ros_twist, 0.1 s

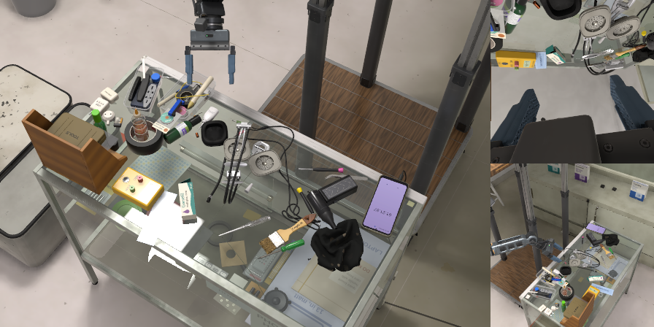R 201 599 189, -40 63 -66, -84 -54 0, 94. Camera -490 1466 1495, 31 -45 -84, -84 -54 -2

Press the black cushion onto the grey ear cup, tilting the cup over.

twist: {linear: {x: -0.023, y: 0.044, z: -0.200}, angular: {x: 0.02, y: 0.02, z: 0.15}}
gripper: {position: 0.094}
